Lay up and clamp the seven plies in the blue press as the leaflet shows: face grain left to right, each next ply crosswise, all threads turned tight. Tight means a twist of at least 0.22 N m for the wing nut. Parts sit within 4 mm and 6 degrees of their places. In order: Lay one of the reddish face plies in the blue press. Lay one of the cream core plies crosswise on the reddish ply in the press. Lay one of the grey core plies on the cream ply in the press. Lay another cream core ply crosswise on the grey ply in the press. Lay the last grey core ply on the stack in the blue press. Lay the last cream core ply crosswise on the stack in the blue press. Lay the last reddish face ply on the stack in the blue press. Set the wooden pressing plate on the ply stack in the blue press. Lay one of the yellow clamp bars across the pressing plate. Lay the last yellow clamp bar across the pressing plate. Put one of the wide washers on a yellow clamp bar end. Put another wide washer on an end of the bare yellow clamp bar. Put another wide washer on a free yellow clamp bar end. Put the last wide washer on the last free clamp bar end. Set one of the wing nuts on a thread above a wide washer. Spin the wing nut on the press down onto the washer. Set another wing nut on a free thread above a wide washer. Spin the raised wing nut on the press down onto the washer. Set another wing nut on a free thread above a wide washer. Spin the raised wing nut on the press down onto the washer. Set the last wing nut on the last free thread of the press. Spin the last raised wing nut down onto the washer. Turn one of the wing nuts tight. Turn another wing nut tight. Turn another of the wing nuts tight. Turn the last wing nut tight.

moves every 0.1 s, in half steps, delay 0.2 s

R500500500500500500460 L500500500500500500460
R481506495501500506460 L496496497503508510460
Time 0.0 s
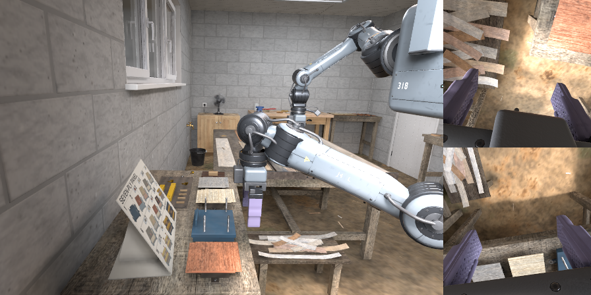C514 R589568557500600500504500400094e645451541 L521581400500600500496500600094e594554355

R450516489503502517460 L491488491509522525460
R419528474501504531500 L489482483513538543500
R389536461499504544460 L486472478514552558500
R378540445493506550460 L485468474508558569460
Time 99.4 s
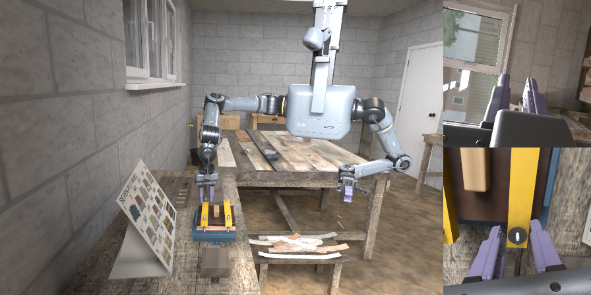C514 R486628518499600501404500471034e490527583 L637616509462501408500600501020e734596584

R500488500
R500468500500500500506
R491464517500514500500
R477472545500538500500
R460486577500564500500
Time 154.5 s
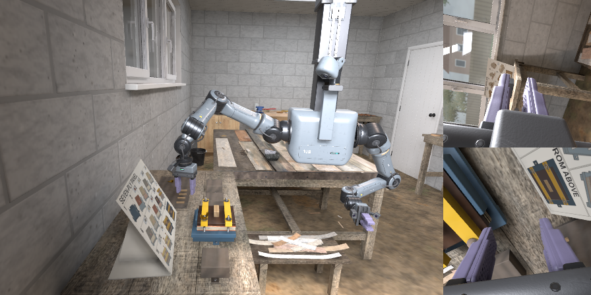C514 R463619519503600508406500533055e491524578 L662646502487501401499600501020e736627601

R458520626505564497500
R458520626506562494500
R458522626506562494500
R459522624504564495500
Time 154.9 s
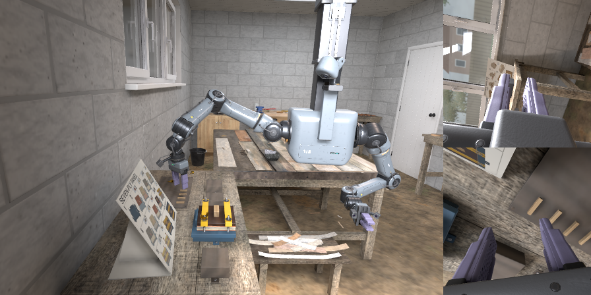C514 R453623546510599508433501574055e491525595 L662646502487501401499600501020e736627601

R459522624504564495500
R457522625502564495500
R456522623502564495500
R458524622502562495500
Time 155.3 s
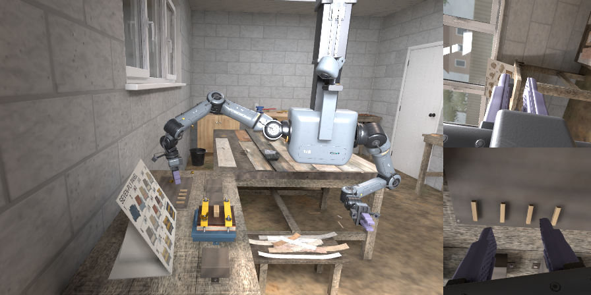C514 R444628573518598504475500597055e491527607 L662646503487501401499600501020e736627601

R459524619500562496500
R457524620500562496500
R459524615499560494500
R467518589498546497500
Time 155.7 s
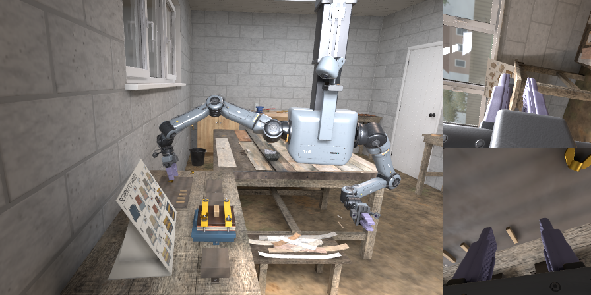C514 R435633600522597494524500597055e491534615 L662646502487501401499600501020e736627601

R477512561499532498500
R488508532502518499500
R495504512
hold
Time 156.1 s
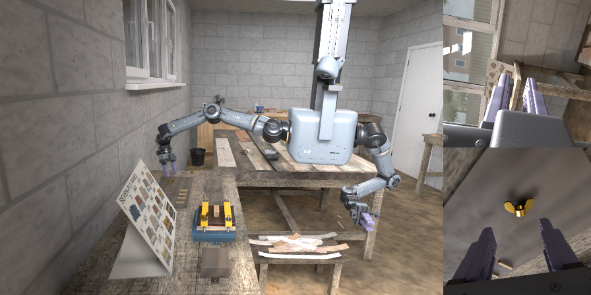C514 R427636620522596485557500582055e488544616 L662646503487501401499600501020e736627601

hold
hold
R500518500
R500536500
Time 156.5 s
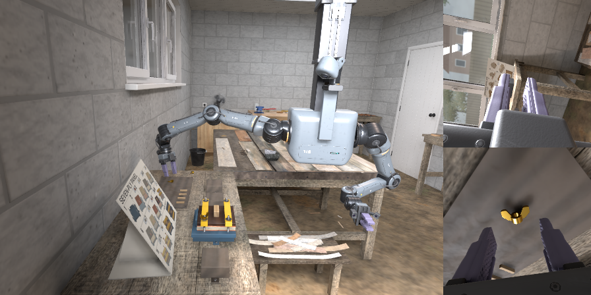C514 R427637621521597485559500581055e488545616 L662646503487501401499600501020e736627601

R502540499
R500534500
R500528500
R499522498
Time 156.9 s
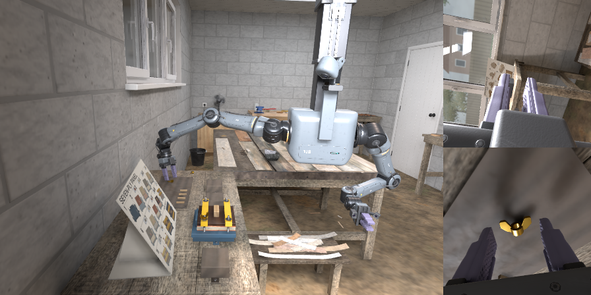C514 R427644622522596485559500581055e487549616 L662646503487501401499600501020e736627601

R499512498
hold
hold
R500500500498500501460
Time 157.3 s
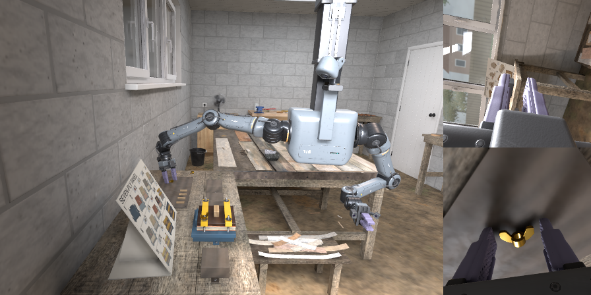C514 R427648621522597485559499581055e487552616 L662646503487501401499600501020e736627601

R500500500498500501460
R500500500500500500460
hold
hold
hold
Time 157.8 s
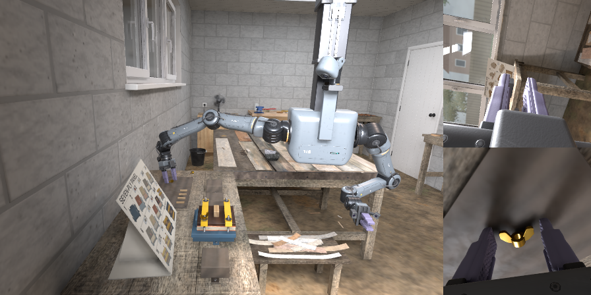C514 R427648622521597485559500581055e487551616 L662646503487501401499600501020e736627601

hold
R500500500500500500460
R500500500500500500490
R500500500500500500490
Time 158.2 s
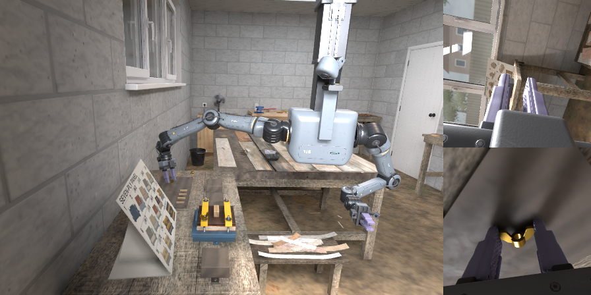C514 R427648621521597485558500581039e487551616 L662646503487501401499600501020e736627601

R500500500500500500490
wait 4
R502482499
R503464494502494503500
R515460473507470512500e521444530
R528464448513446523500
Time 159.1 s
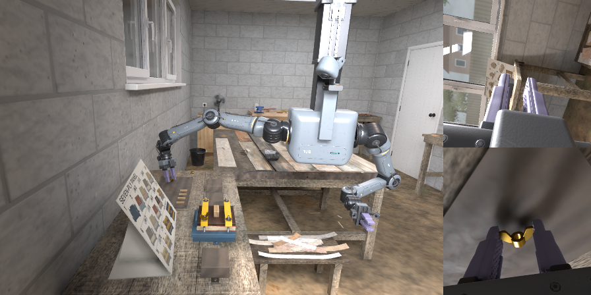C514 R427645621521597485558500581039e487550616 L662646502487501401499600501020e736627601

R535468430512432530500
R535472423508426535500
R536474416502422536500
R539474410498416538500e549454546
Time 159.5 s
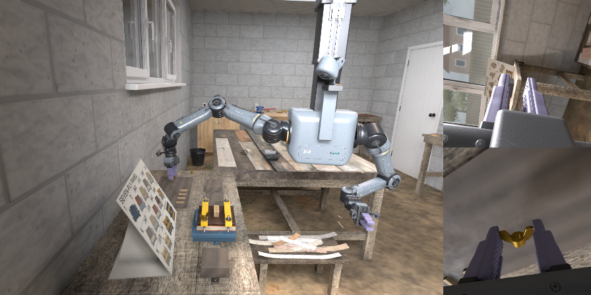C514 R433637609505600499520500598039e495535625 L662646503487501401499600501020e736627601

R542476403490414540500
R546476397482414538500
R547478396477414533500
R549478395472414532500
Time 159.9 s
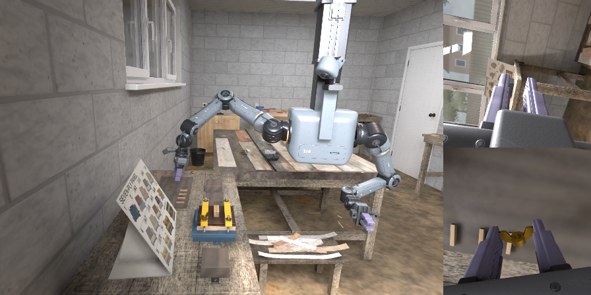C514 R441631589478597489457500590039e505525635 L662646502487501401499600501020e736626601

R553476393466414526500e526524543
R557476393462414519500
R560478393459412513500
R563478396458412507500
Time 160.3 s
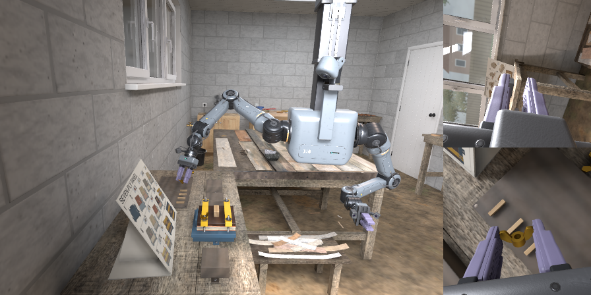C514 R452626566476585453411500545039e513525644 L662646503487501401499600501020e736627601

R565478400456412499500
R566478401457412492500
R568480405460412486500
R571482410463412479500
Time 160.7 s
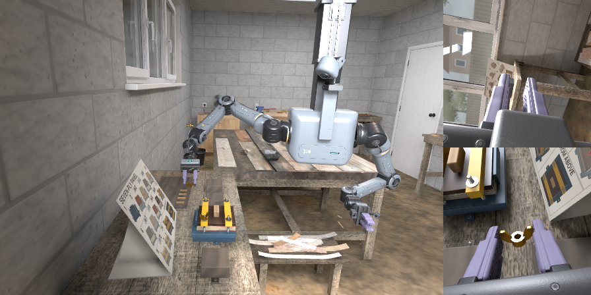C514 R466621543515564424402500481039e508533644 L662646503487501401499600501020e736627601

R568484416468416475500
R563488424471420473500
R548502446480440477500
R527516471492468486500
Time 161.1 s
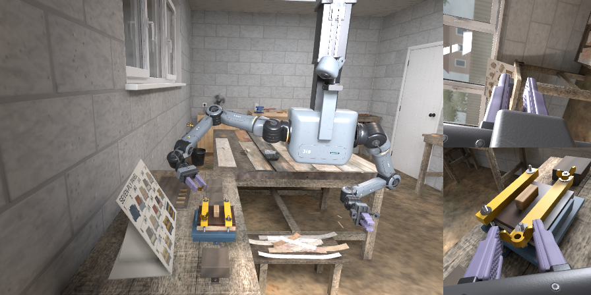C514 R481617524570537439434500425039e490546623 L662646503487501401499600501020e736627601

R511518491497486495500
R503510501
R500502500
hold
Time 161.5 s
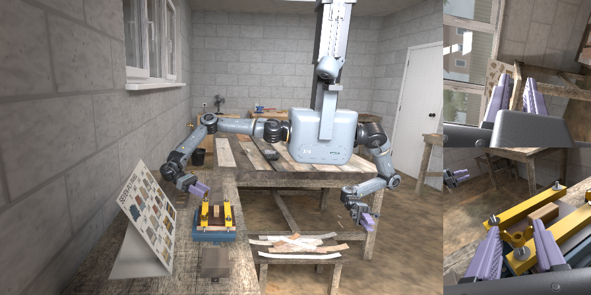C514 R487620518585526455453500412039e484556605 L662646503487501401499600501020e736627601

R500500500
hold
hold
R500500500499500498500
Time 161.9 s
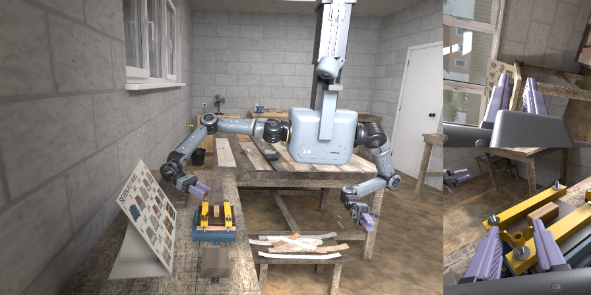C514 R487620518585527455453499412039e484556605 L662646502487501401499600501020e736627601

R500502500
R500506500
R500510500
R500512500
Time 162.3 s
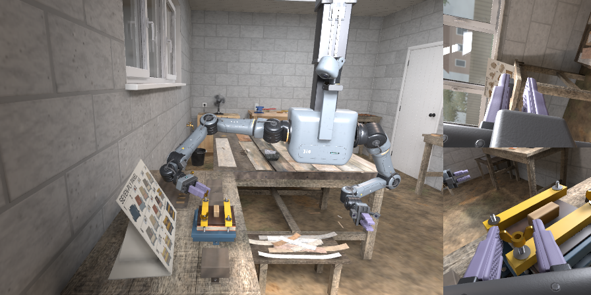C514 R487620518585526455453499412039e484556605 L662646503487501401499600501020e736627601

R500512500
R500510500
R500510500
R500510500
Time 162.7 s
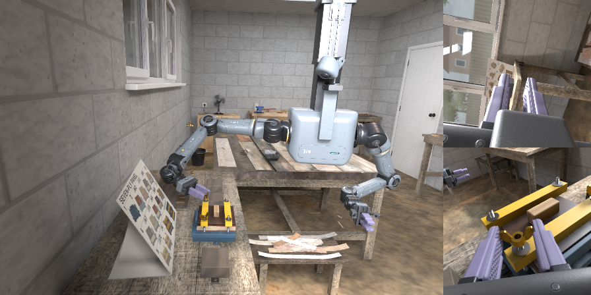C514 R487622518585526455453500412039e484558604 L662646503487501401499600501020e736627601

hold
hold
R500500500
hold
